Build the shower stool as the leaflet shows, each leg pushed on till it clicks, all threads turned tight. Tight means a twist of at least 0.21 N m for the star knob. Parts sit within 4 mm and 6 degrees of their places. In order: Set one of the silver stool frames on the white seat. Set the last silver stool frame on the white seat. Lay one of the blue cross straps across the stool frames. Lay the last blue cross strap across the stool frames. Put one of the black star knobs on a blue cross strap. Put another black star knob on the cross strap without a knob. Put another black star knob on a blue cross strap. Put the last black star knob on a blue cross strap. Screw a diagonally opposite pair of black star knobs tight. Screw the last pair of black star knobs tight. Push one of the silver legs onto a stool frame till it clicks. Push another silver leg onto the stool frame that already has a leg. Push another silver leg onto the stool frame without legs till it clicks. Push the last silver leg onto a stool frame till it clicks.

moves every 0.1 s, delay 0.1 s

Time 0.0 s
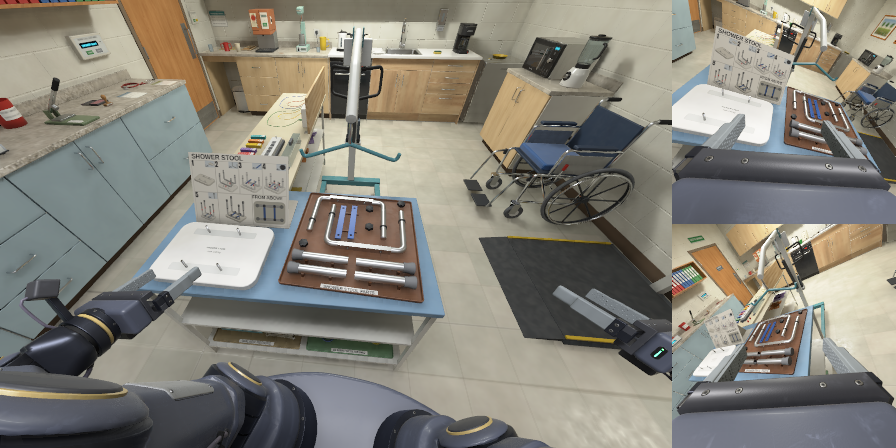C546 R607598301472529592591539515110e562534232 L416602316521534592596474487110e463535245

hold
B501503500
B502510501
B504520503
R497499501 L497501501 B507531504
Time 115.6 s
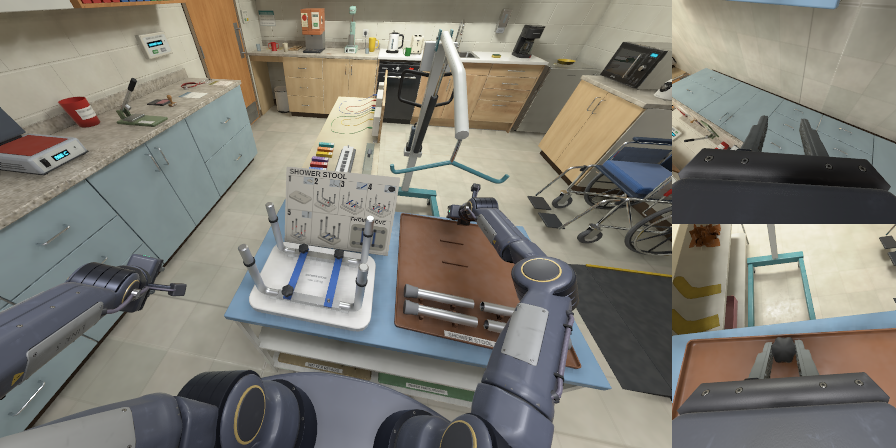C546 R621665421514576564598500478031e602605307 L383630329464577552476547415045e423542235

R480482486500499500500
R471473479500498500500
R466471475500497500500
R463468474500497500500
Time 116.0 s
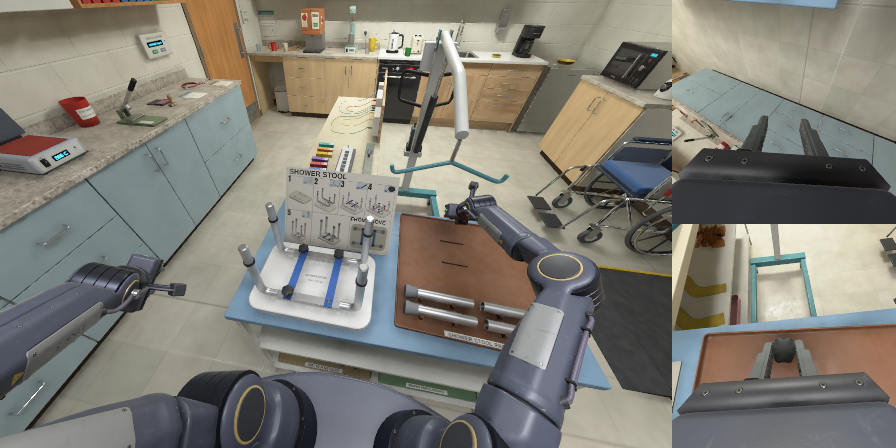C546 R614659416514576564598500480031e604594303 L383630329464577552476547415045e423542235

R461467474500497501500
R461468474500497501500
R461469474499497500500
R460470474499496500500
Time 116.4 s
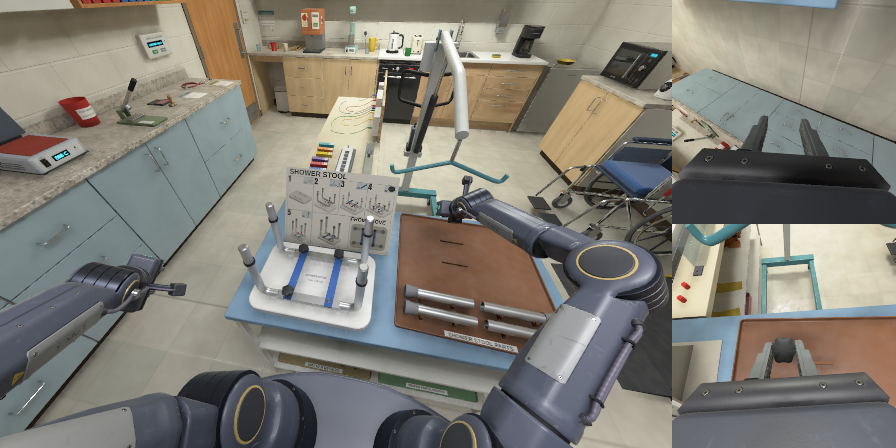C546 R598646405511575565599500484031e603576294 L383630329464577552476547415045e423542235

R459470474500496501500
R460471474500497501500
R459471473500497500500
R458473472500497500500
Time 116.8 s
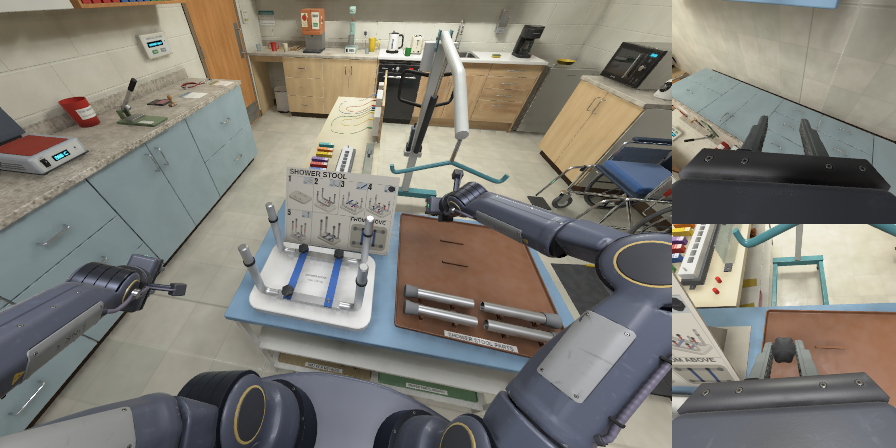C546 R581633395507576565599500489031e598563286 L383630329464577552476547415045e423542235

R458475472500497500500
R457475472500497500500
R458477472
R458479471499498501500
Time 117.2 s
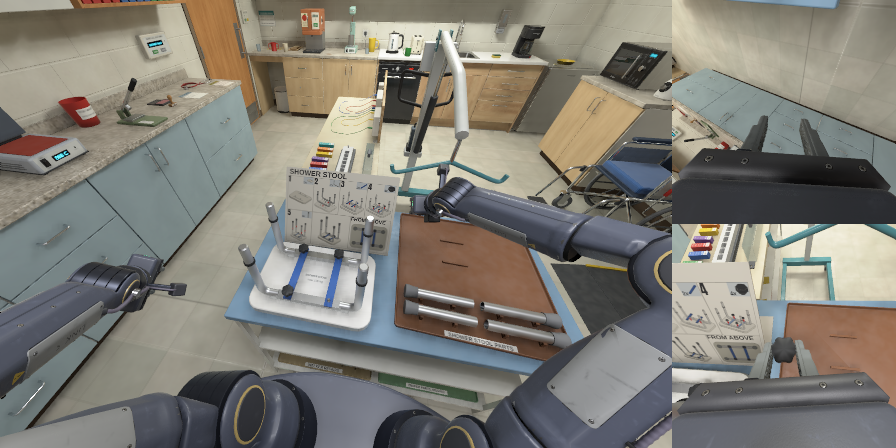C546 R563622383505575566600500493031e592553278 L383630329464577552476547415045e423542235

R457481470499497501500
R456483469500497500500
R455485468
R455488467500498500500
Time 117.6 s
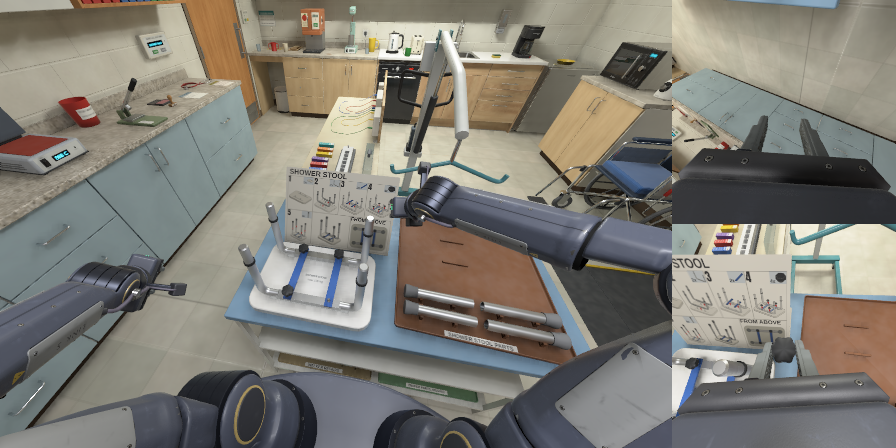C546 R545615371502576565600500496031e586546272 L383630329464577552476547415045e423542235

R456491466
R457495466500498500500
R456499465500498500500
R458505466
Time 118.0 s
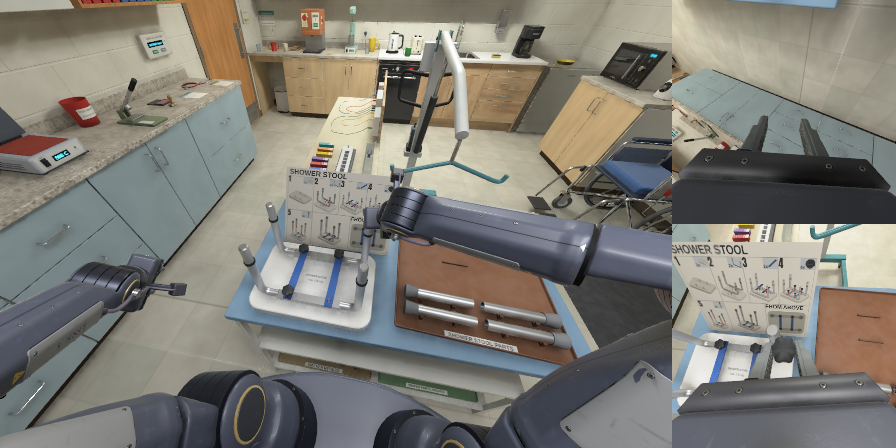C546 R526611358501575566600500499031e580543269 L383630329464577552476547415045e423542235

R458510465499498500500
R461517465
R465523465
R469529467500499501500
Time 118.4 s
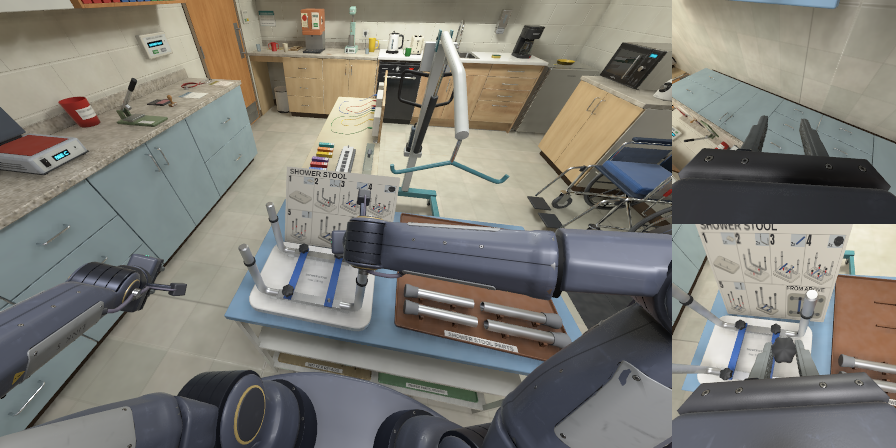C546 R508615343500576565600500501031e573542272 L383630329464577552476547415045e423542235

R474535468
R479541471500499500500
R484544474e469511527
R489548477e468514529
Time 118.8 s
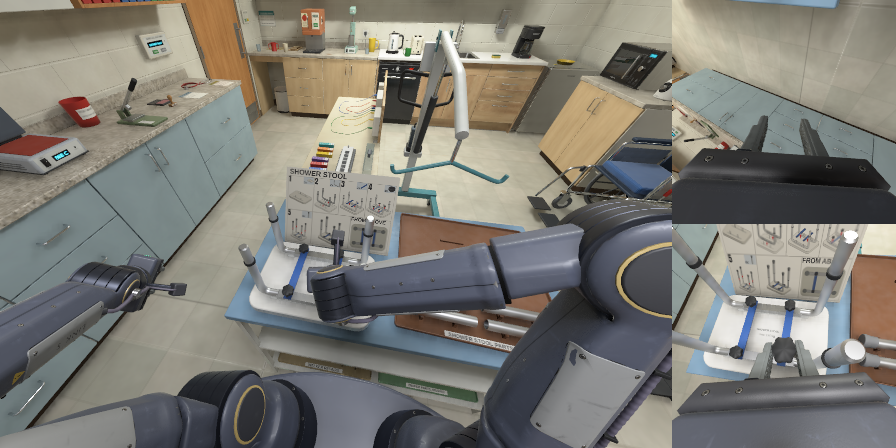C546 R496630330499575566600500502031e562543281 L383630329464577552476547415045e424542235

R495547481e468516527
R499541486
R501532491500499500500
R502522496
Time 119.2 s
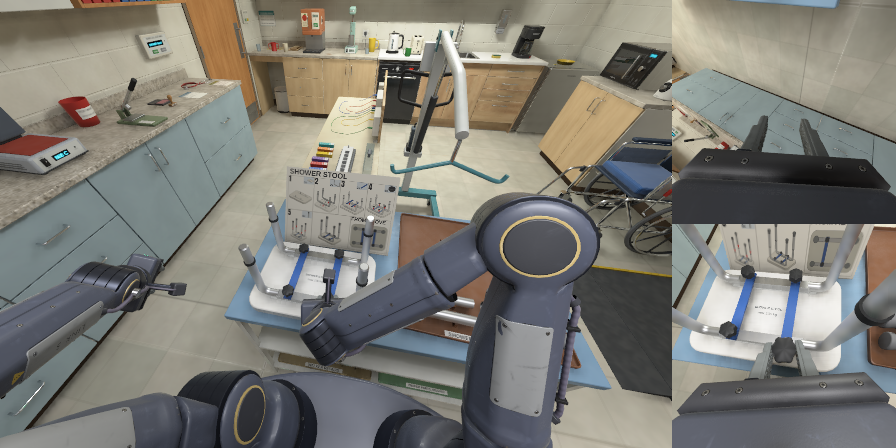C546 R493651322499576566600500502031e546551294 L383630329464577552476547415045e424542235

R502515499
R501507500
hold
hold
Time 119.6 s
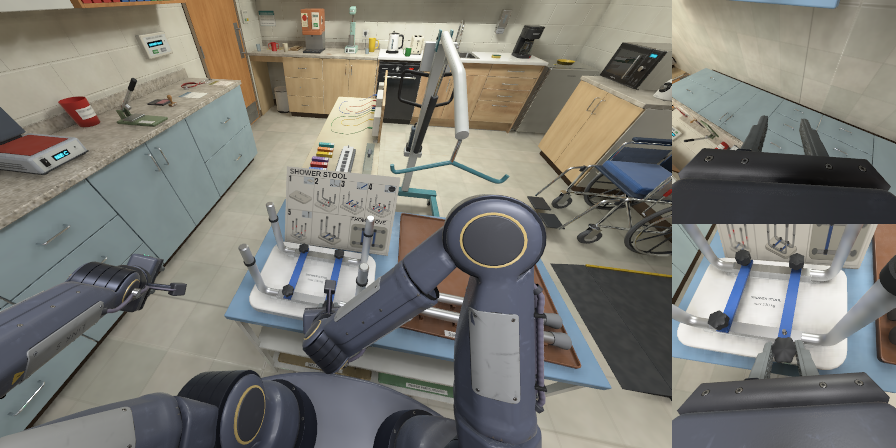C546 R493656322498576565600500503031e544553296 L383630329464577552476547415045e424542235

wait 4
R502500500
hold
R502499499
hold
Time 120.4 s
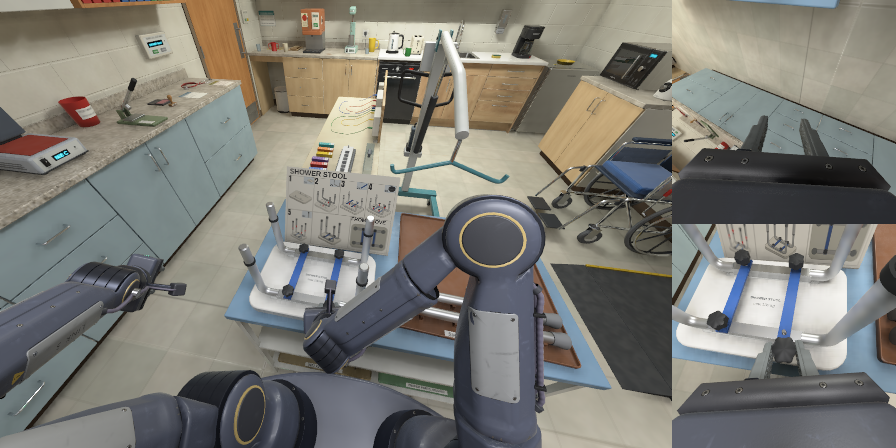C546 R493656322498576565600500503031e544553296 L383630329464577552476547415045e424542235

hold
R501503511
R500505522
R500507524499500501500
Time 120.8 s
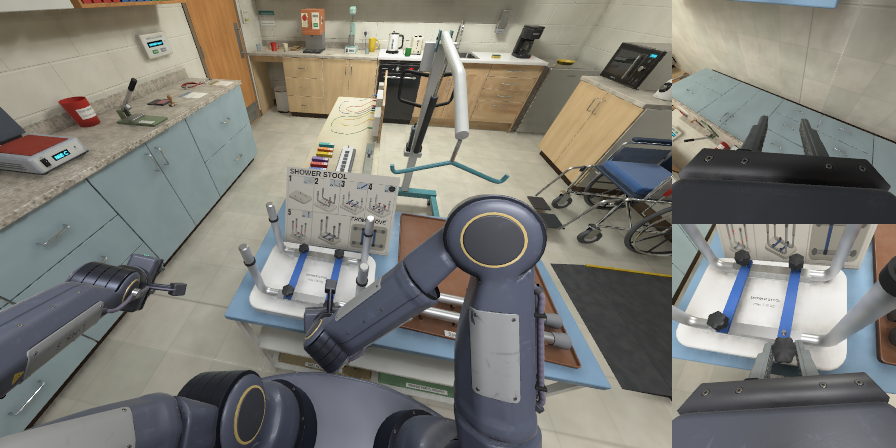C546 R493657324498575566600500503031e545553297 L383630329464577552476547415045e424542235

R500508519
R500509513
R500510508
R501511503
